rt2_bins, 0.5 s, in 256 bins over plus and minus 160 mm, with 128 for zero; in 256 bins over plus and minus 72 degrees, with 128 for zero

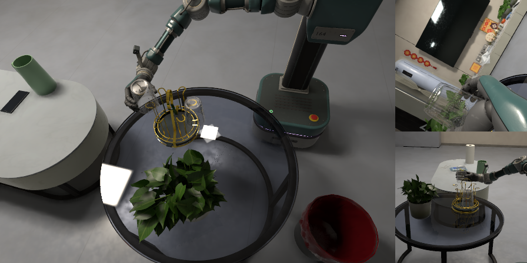R 511 -597 223, 61 77 19, 79 -62 -1, 66, tips 16 4 124, 21 85 125, 4 86 126, -13 86 122, -27 89 108. Camera 971 -234 808, -51 -20 -83, -26 96 -7

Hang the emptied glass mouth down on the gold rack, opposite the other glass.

0 120 125 70 127 129 128 117 128 128 128 128 128 128 128 128 128 128 128 128 127 129 128
